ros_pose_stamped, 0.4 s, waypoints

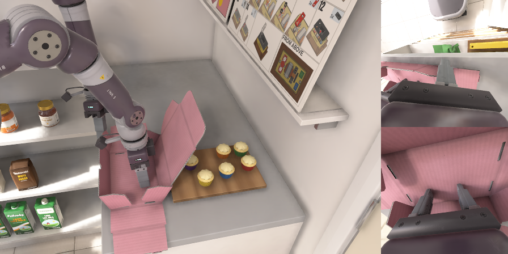R 487 5 16, 11 0 -99, 0 100 0, 60. L 378 182 32, 0 -33 -95, 33 89 -31, 0. Base. Camera 453 -611 683, 20 75 -63, 97 -23 4
right_pose: {position: {x: 0.4869, y: 0.0053, z: 0.0161}, orientation: {x: 0.002, y: 0.999, z: 0.000, w: 0.053}}
right_gripper: {position: 0.0600}
left_pose: {position: {x: 0.3775, y: 0.1820, z: 0.0323}, orientation: {x: 0.164, y: 0.973, z: -0.162, w: 0.028}}
left_gripper: {position: 0.0000}
base: {forward: 0.0000, left: 0.0000, turn_left: 0.000}

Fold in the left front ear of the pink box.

right_pose: {position: {x: 0.4866, y: 0.0038, z: 0.0091}, orientation: {x: 0.002, y: 0.999, z: 0.000, w: 0.053}}
right_gripper: {position: 0.0603}
left_pose: {position: {x: 0.4112, y: 0.1584, z: 0.0330}, orientation: {x: 0.298, y: 0.940, z: -0.156, w: 0.054}}
left_gripper: {position: 0.0002}
base: {forward: -0.0001, left: -0.0001, turn_left: 0.000}
